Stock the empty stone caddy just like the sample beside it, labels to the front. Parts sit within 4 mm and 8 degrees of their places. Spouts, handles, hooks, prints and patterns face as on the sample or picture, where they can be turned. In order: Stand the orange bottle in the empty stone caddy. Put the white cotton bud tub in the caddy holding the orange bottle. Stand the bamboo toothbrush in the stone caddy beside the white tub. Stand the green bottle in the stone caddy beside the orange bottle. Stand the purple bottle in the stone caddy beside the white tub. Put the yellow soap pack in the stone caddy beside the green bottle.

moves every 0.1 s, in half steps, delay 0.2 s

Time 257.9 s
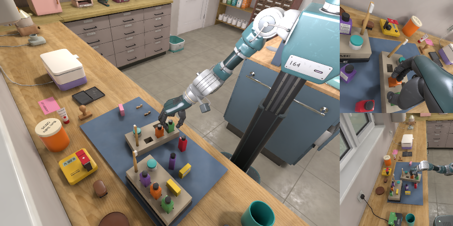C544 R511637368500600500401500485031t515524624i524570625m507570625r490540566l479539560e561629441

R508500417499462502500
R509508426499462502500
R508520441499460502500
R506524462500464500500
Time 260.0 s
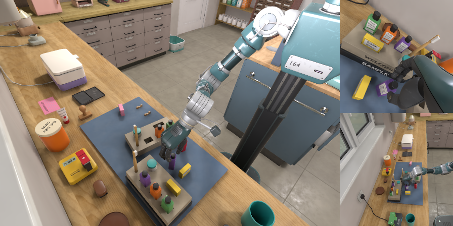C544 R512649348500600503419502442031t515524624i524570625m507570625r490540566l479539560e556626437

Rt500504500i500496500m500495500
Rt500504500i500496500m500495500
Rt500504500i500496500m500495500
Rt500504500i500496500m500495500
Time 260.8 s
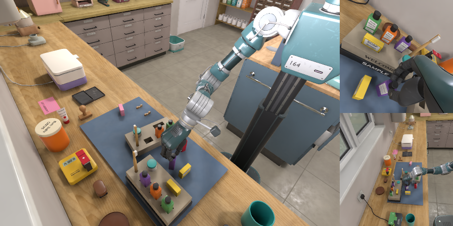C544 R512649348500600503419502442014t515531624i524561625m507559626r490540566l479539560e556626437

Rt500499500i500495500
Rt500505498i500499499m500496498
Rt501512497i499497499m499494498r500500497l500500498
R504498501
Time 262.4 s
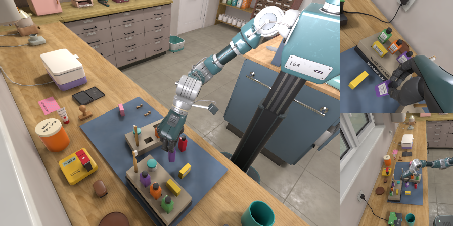C544 R509637351499600503454502411011t515533624i524560625m506558626r490542556l478541552e544617444

R485486518500462500500
R484490520500462500500
R482494519500460500500
R482496519500460500500
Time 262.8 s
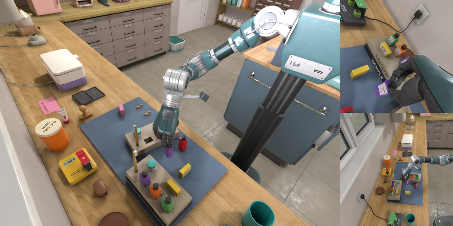C544 R505635355499600502485502401011t515533624i524560625m506558626r490543556l478542551e539612448

R483496517500460500500
R484496520500462500500
R484496520500462500500
R484496520500460500500
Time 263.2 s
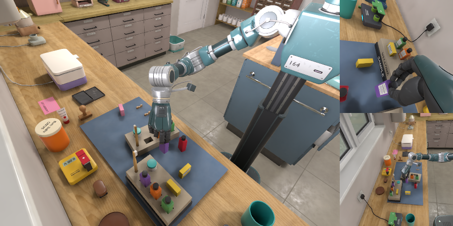C544 R501634358499600502510502401011t515533624i524560625m506558626r490543556l478542551e535607449

R485496518500460500500
R485496518500460500500
R482496519500460500500
R482494519502462501500
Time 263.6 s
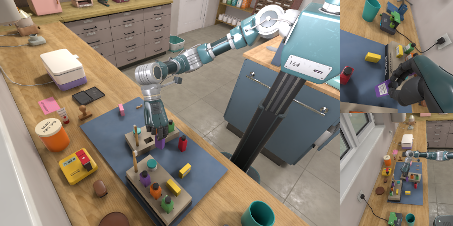C544 R497634362499600501538502408011t515533624i524560625m506558626r490543556l478542551e531603447

R484494520502462501500
R484496520502460501500t499508497m500494497
R485496518501460498500
R483496517501460498500
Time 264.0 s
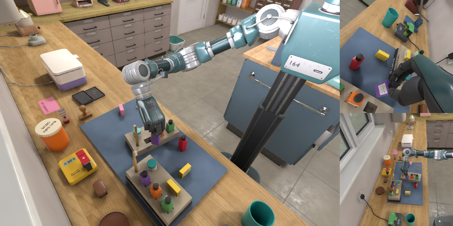C544 R492633367499600502566502425011t515533624i524559625m506557625r490543556l478542551e528599441

R483496517500460500500
R484498520502460501500
R484502520502462501500e482468469
R485506518502462501500t500510498m500495498e482464469
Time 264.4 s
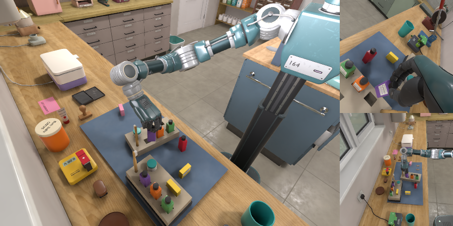C544 R489633370500600502583501443011t515532624i524559625m506557625r490543556l478542551e524594434

R487510516502460501500e484464468
R491514512502462501500t500511497i499495498e488470463
R495518507500468500500m500494497e494480466
R501518503500476500500
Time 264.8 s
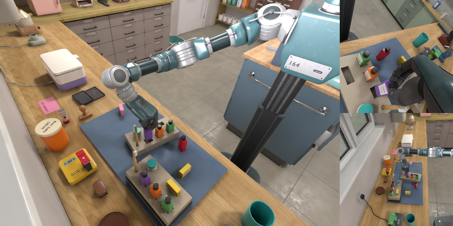C544 R485635373500600502595501469010t515533624i524559625m506557625r490543556l478542551e521588429

R504510501500486500500t501511497
hold
hold
hold
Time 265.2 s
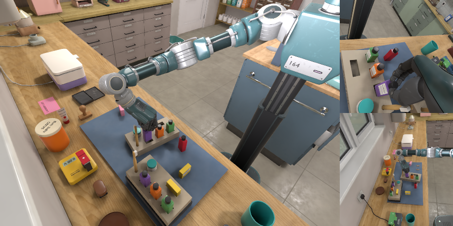C544 R485638373501600502598500480010t515533624i524559625m506557625r490543556l478542551e521587425

hold
hold
R506498500
hold
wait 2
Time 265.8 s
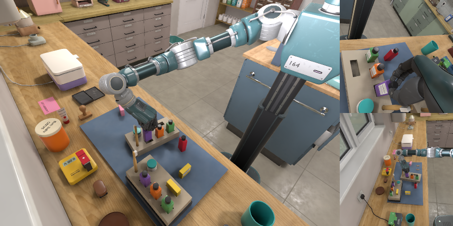C544 R485637373500600502598500480010t515533624i524559625m506557625r490543556l478542551e521587425

R509502504497500503500
R513506505493500502500
R510508506
R506506502497500501500
R504508500
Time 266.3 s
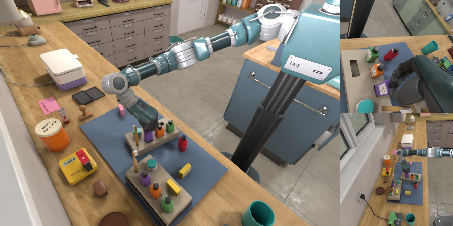C544 R486639374500600500598500480010t515533624i524559625m506557625r490543556l478542551e521588428

R504510500
R504514501
R504518501
R504518500
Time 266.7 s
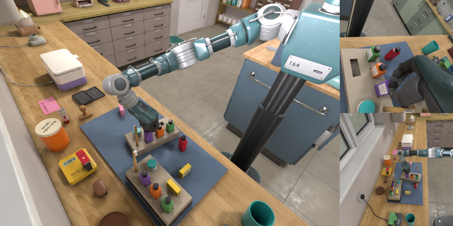C544 R486641374499600499598501480010t515533624i524559625m506557625r490543556l478542551e522589428

R504518500
R504514501
R504508501
R504502501
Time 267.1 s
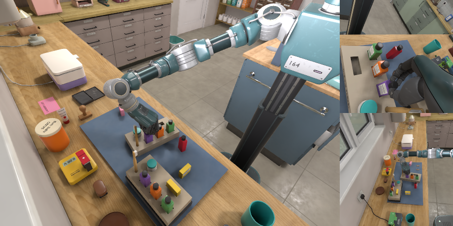C544 R486645374499600499598501480010t515533624i524559625m506557625r490543556l478542551e522590427

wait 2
Rt500506499i499498500m500497499
Rt500501500i500500501m500499500
Rt500499500i500501500m500501500
Rt500499500i500502500m500502500
Rt500498499i500503499m500502499
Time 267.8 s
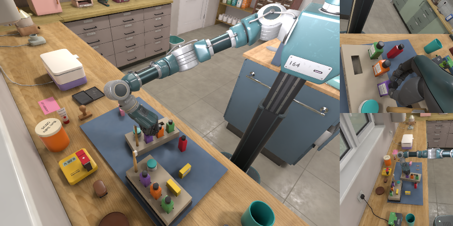C544 R486646374499600499598501480014t515531625i523560625m506559625r490543556l478542551e522590427

Rt500497500i500504500m500503500
Rt500497500i500504500m500503500
Rt500499500i500504500
R504496501t500496500i500508500m500508500r500498502l500499502
R504490501i500509501m500510500r500499504l500499503
R505476498500502500500i500505501m500507500r500497504l501497504
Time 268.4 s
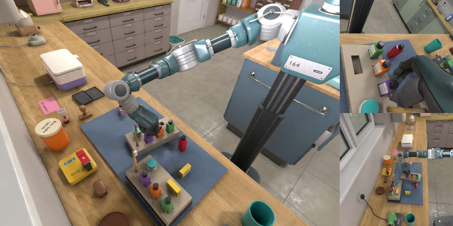C544 R486646374499600499598501480020t515528624i523564624m506562625r490543556l478542551e522590427

R508460495500508500500i500500501m500502500r500499506l501499505
R524458482500514500500m500499500r500499503
R549472463498518499500r500500502l500500503
R568488445498522499500r500500502
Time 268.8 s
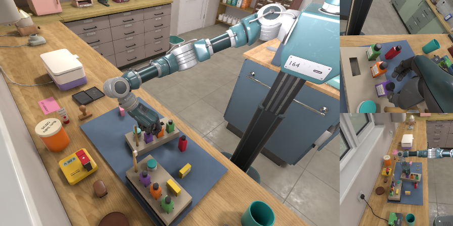C544 R488639372499600499597501475031t515525624i523570626m506570625r490540562l478539557e522590430

R576500437501524498500l500500502
R578508436501524498500r500500502
R576510437498524499500r500500502l501500501
R575508439498522499500
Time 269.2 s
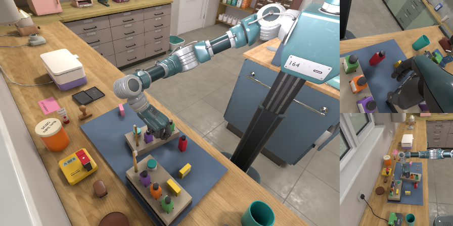C544 R500639361499600500592501461030t515524624i523570626m506570625r490540564l478539559e525596431

R574508441499522497500
R572520442501524498500
R564534445498524499500e521528489
R550546459498522499500e521526495
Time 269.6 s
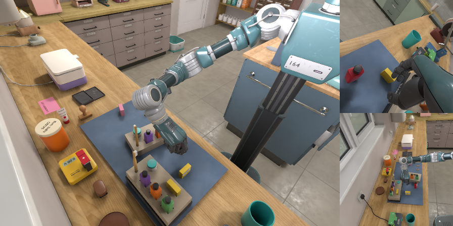C544 R515641348500600500584500446030t515524624i523570626m506570625r490540566l479539560e530603429

R528550477498522499500
R515546489500522500500
R505534498500518500500
R503518499500510500500
